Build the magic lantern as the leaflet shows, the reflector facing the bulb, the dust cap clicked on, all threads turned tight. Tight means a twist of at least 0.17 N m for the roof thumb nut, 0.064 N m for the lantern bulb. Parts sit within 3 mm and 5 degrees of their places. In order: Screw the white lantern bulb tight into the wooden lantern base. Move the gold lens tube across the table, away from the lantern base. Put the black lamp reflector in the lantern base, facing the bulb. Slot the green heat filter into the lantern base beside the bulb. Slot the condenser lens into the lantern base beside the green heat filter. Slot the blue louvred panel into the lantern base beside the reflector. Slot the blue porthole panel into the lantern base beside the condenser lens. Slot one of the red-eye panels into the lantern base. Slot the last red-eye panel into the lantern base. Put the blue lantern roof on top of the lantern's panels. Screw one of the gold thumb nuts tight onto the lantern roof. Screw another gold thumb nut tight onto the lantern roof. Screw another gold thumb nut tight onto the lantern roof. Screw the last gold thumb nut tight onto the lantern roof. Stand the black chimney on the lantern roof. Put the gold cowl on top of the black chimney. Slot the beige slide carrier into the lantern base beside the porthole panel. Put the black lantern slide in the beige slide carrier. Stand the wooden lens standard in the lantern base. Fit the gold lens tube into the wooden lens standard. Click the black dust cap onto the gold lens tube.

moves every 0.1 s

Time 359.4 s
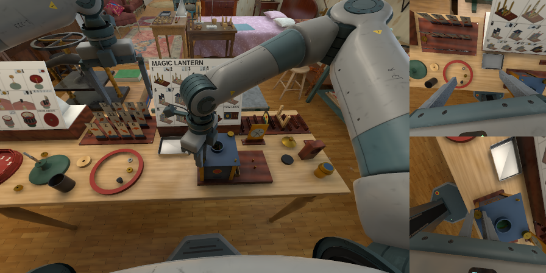C549 R498614318500600500555500584022e575524342 L435578359500600500597500526128e370529308

R500500501500577500500
R500500501501577500500e496488497
R500500501501577500500
R500500501501577500500
R500499501500575500500e496487496
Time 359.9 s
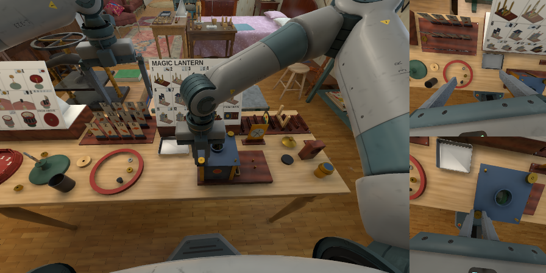C549 R497614318500600500600500495022e575519341 L435578359500600500597500526128e370529308

R500499501500567500500
R500499501500556499500
R500499501500537499500
hold
R501499501501508500500
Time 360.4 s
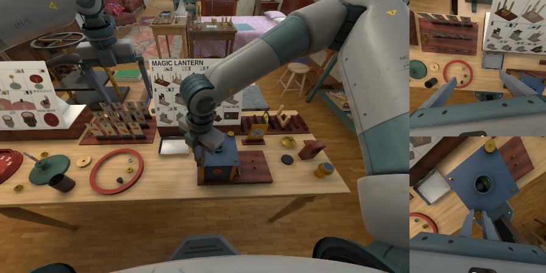C549 R497614318500600499573499432022e573516340 L436578359500600500597500526128e370529308

R501499501501503500500
hold
hold
hold
R501499501501500500512
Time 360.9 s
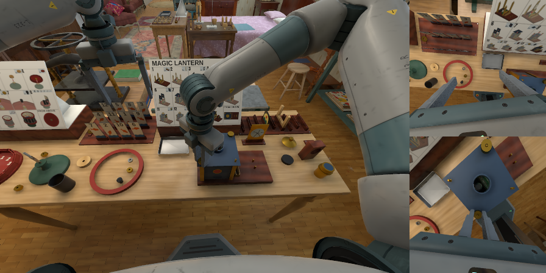C549 R497614318500600499571499430022e573516340 L436578359500600500597500526128e370529308

hold
hold
hold
R501500498500497500500
R501500498500486500500
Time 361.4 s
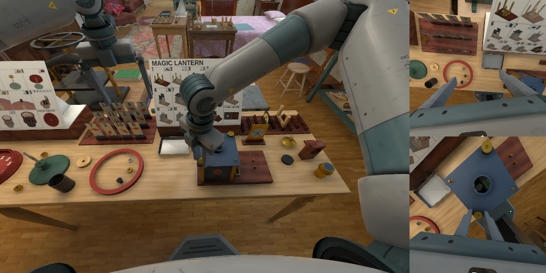C549 R497614318500600500571500430034e573515340 L436578359500600500597500526128e370529308

R501500499500471500500
R501499499500452500500
R500499499500438500500e502510503
R500499499500429500500
R501499499500426500500
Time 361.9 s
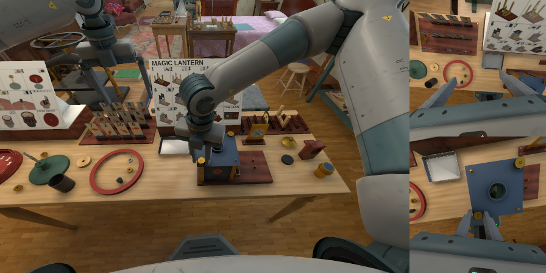C549 R497614318500600500597500474034e574518341 L435578359500600500597500526128e370529308

R501499499500424500500
R501499499500424501500e505513503
R501500499500424500500
R501500499500424500500
R501499499500424500500
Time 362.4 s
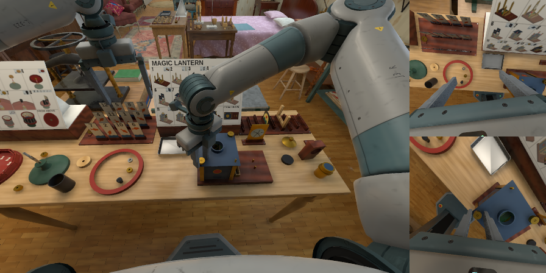C549 R497614318500600500564500577034e575523342 L436578359500600500597500526128e370529308

R501499499500423500500e505513503
R501499499500423500500
R501499499500423500500e503510502
R501500499500424500500
R501500499500424500500
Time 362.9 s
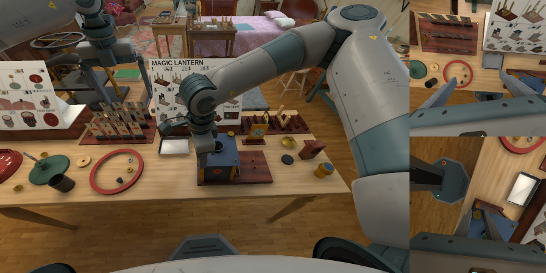C549 R497613318500600500466500594034e576528343 L436578359500600500597500526128e370529308

R501500499500424500500e502511502
R500499499500424500500
R500499499500423500500
R501499499500423500500e501510501
R501499499500423500500
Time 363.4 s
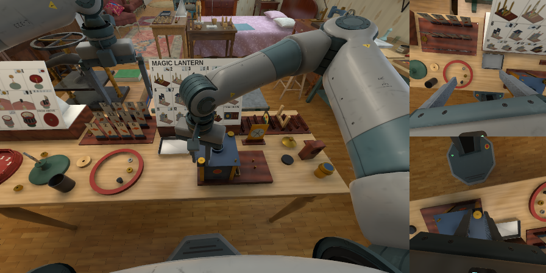C549 R497614318500600500402500518034e577532344 L436578359500600500597500526128e370529308

R501500499500424500500
R501500499500424500500e500509501
R501500499500424500500
R501499499500423500500
R501499499500425500500e500508501
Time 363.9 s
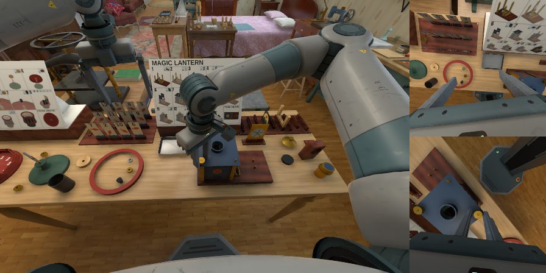C549 R497614318500600500434500424034e577535344 L436578359500600500597500526128e370529308

R501499499501433500500
R501499499501444500500
R501499498500463500500
R500499499500480500500
hold
